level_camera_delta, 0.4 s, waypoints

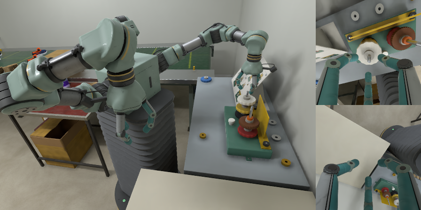R -99 333 396, 0 100 0, 28 0 96, 52, tips 0 -34 146, 30 17 146, -29 17 146. L 417 501 867, 0 100 0, -3 0 -100, 54, tips 0 34 147, 31 -18 147, -31 -18 147. Base. Camera 736, -5 54 84, 100 10 0

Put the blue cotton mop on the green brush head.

R500501500500499500499t500502500i500500500m500500500 L510500560500490500499t500500500i499500500m501500500 B500500500
